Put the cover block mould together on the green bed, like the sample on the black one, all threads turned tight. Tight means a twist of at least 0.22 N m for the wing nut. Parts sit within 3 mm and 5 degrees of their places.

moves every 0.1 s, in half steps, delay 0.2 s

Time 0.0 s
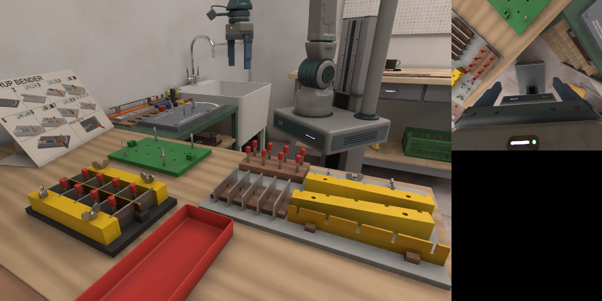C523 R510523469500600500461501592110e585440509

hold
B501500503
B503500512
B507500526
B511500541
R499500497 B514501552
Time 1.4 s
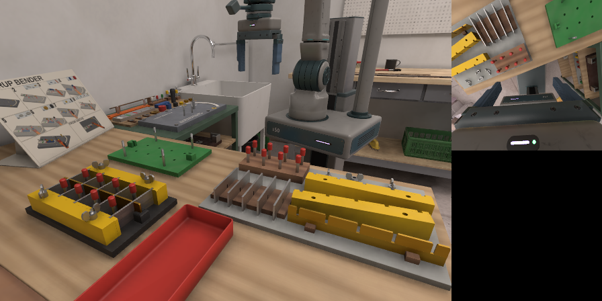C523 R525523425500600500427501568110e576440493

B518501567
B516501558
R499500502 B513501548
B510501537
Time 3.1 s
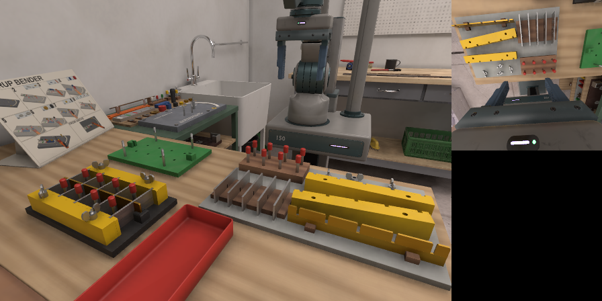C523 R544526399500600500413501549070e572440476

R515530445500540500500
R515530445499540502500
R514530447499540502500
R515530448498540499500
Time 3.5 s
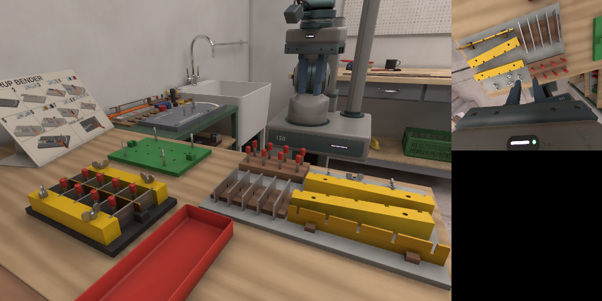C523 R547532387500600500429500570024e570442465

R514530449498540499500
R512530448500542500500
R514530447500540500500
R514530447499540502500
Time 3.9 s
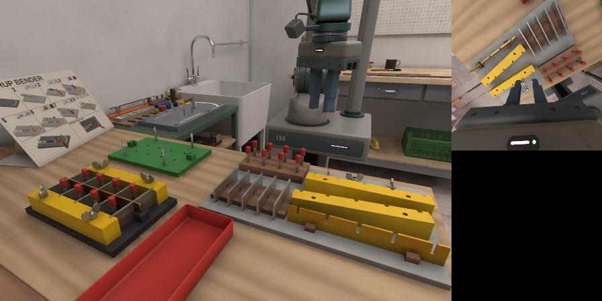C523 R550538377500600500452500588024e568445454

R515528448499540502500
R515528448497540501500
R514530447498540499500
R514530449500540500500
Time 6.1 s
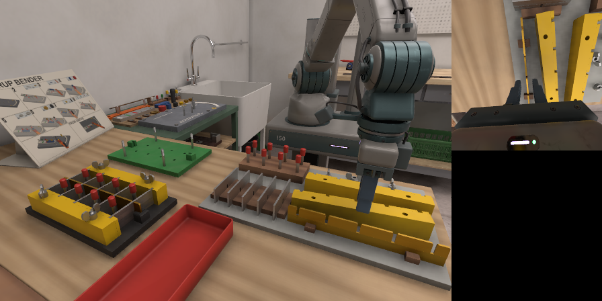C523 R560571342500600500547500588024e573468417

R501550498
R501556498501502498500
R502554501
R500544500
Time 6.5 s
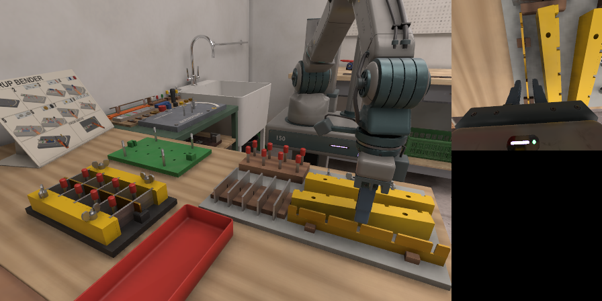C523 R560580342500600500547500588024e573472414

R500526500
R500512500
hold
hold
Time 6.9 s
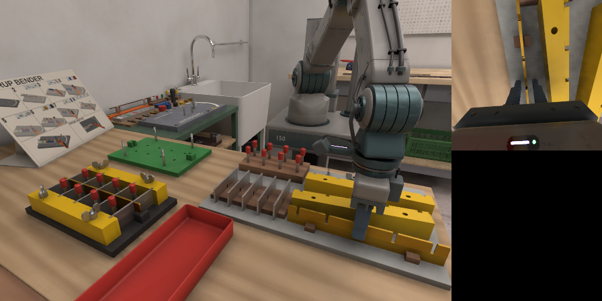C523 R560586342501600500548499588024e573475411

R500500500500500500476
hold
hold
hold
R499496502
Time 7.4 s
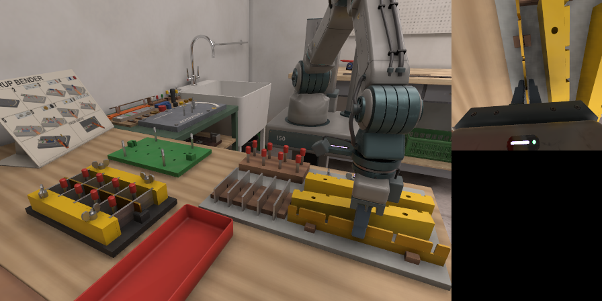C523 R560586342501600500548499588003e573475411

R499482502
R499464502
R492432509
R480412520
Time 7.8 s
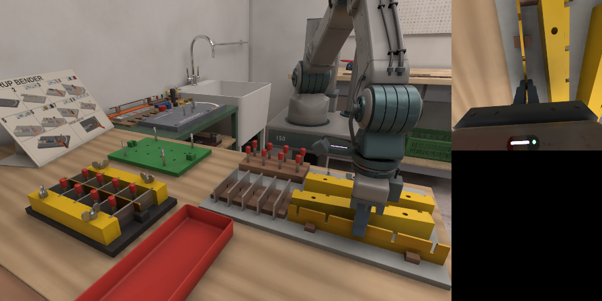C523 R560584342501600500548499588004e573473412

R458416539
R438440558
R423468569
R417484575
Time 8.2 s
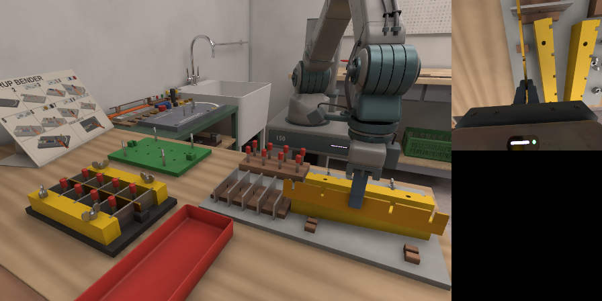C523 R554569347501600500548500588004e570463422

R415496578
R415498578
R417498579
R417496579
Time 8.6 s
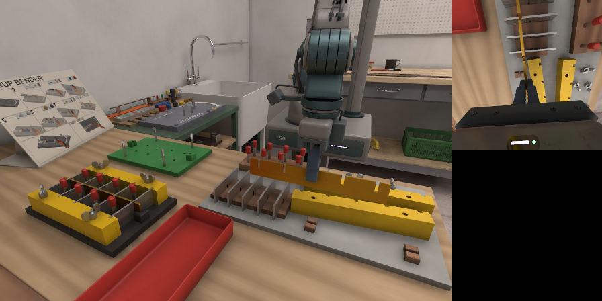C523 R537567362501600500547500588004e563457431

R417498579
R415498578
R416498576
R416498576
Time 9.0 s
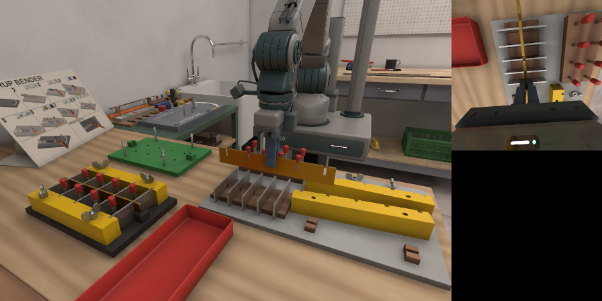C523 R520567378500600500547500588004e557454438

R418498578
R416498576
R417496579
R415498578
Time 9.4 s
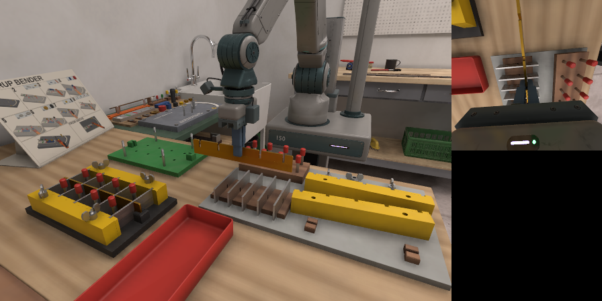C523 R502567393500600500547500588004e550453444

R416498576
R416498576
R418498578
R417498579e452510526
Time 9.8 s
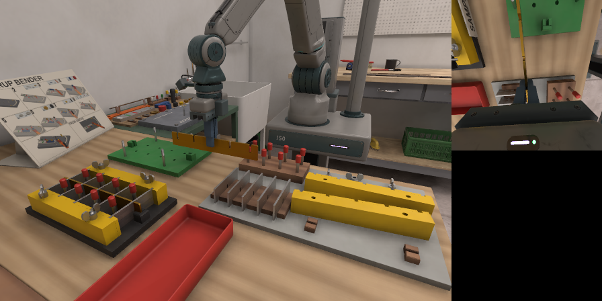C523 R485567409500600500547500588004e542454448

R418498578
R416496576
R416498576
R416498576
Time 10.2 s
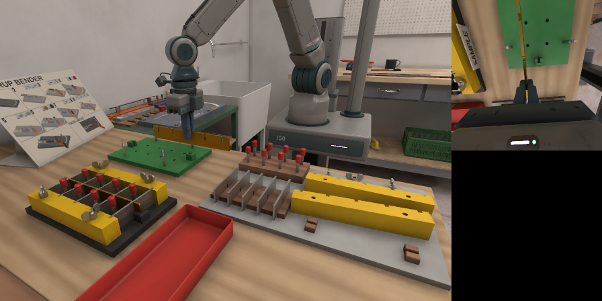C523 R467567425500600500547500588004e532456453

R416504576502498501500
R420512574
R436528561
R454542544
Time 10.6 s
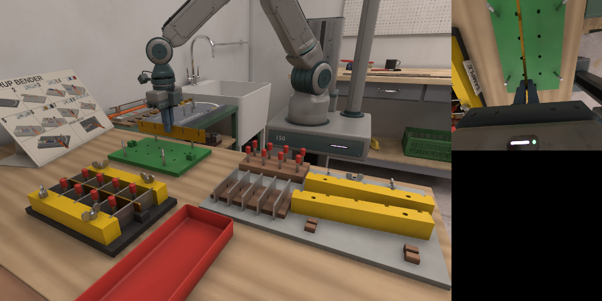C523 R450567440500600500547500588004e521462457

R477546521
R491538506
R500522500
R502508501
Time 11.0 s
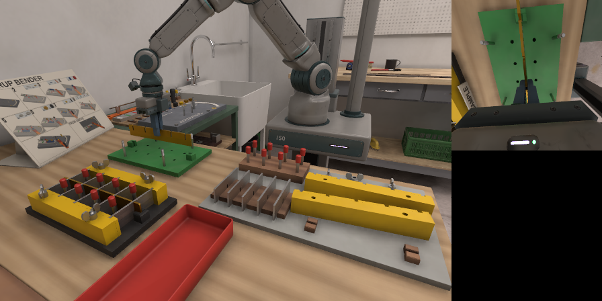C523 R441576448500600500547500588004e513468458

hold
hold
hold
hold
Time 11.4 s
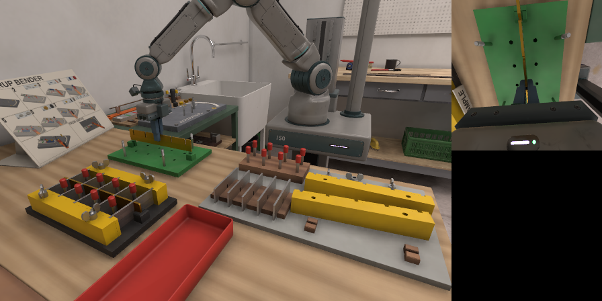C523 R441578448500600500547500588004e513468458

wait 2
R498498499498502499500
R498500499
R498504499
R501508498
R501508498
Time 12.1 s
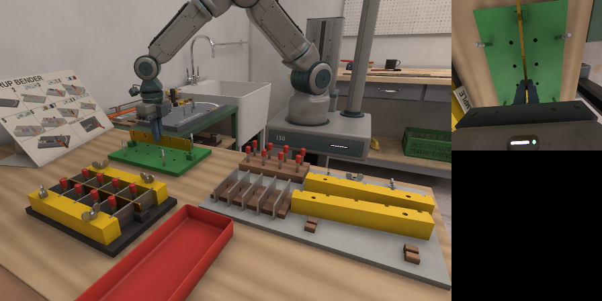C523 R441579448500600500547500588004e512469458

R501510498
R500510500
R500510500
R501512498
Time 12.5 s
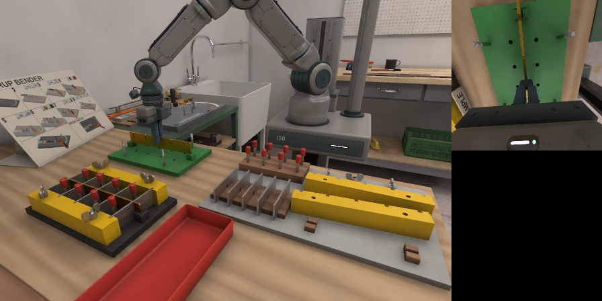C523 R441581448501600499547500588004e511470458

R501510498
R503510499
R503510499
R501506498
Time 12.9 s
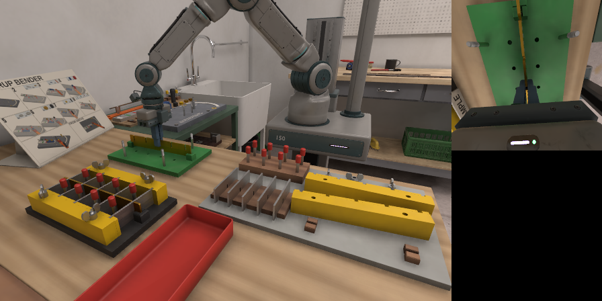C523 R441584448500600500547500588004e510471457

R501502498
hold
hold
R500500500498500499536
hold
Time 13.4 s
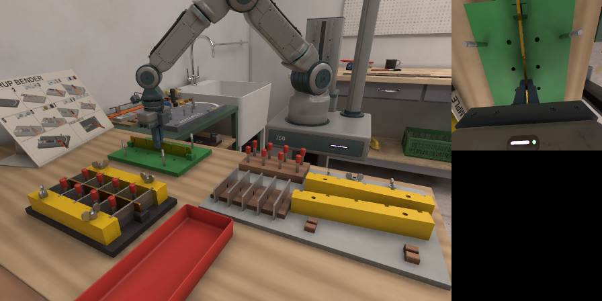C523 R441585448500600500547500588004e510471457

hold
hold
R500492500
R500476500
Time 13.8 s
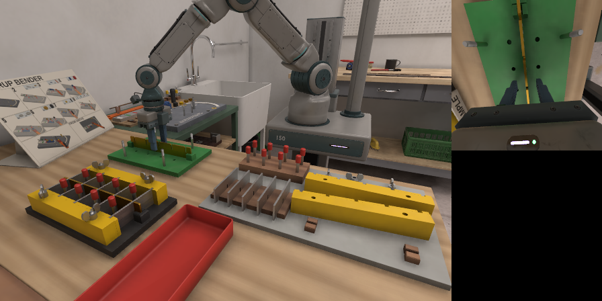C523 R441585448500600499547500588040e510471457

R508458496
R518446488
R538448472
R564462454
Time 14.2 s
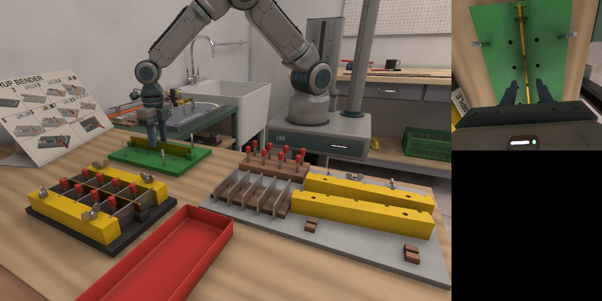C523 R442579447500600499547501588040e514468458

R584480438501498498500
R591490431
R592496429500496500500
R594498430
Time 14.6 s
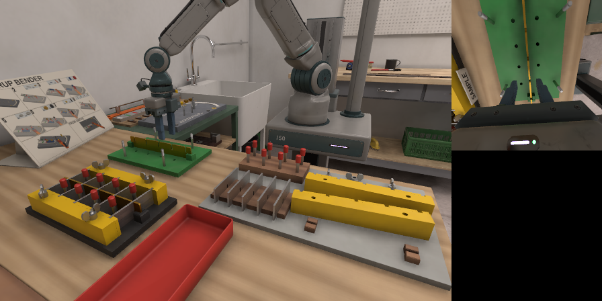C523 R455572437500600500547500588040e525460454

R594498430500498500500
R592498429501498498500
R592498429500496500500
R594498430
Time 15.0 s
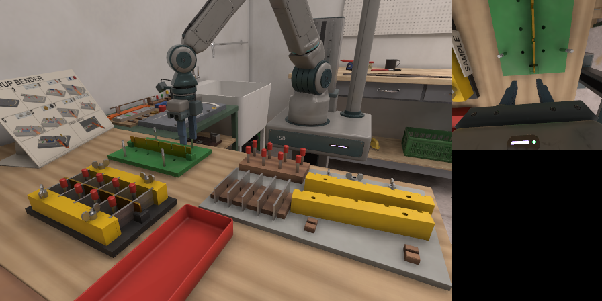C523 R475572423500600500545500589040e537455450

R594496430498498499500
R592498429499498497500
R591498431500496500500
R594498430500496500500
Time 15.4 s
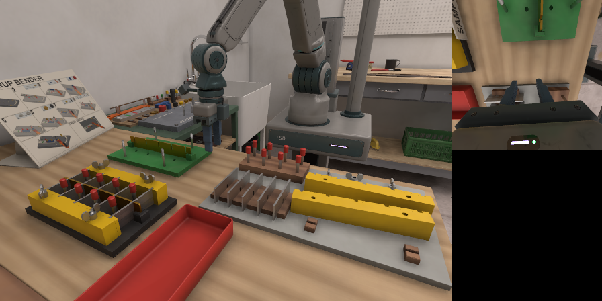C523 R494571409500600500543500590040e547452447

R592498429
R592498429500498500500e533500483
R592498429500496500500
R592496429
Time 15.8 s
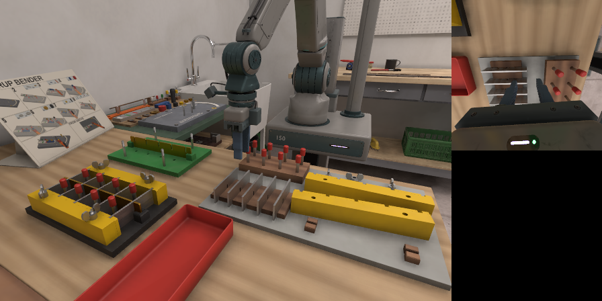C523 R513571395500600500542500591040e555451443

R592498429500496500500
R592498429
R592498429
R591498431498498499500
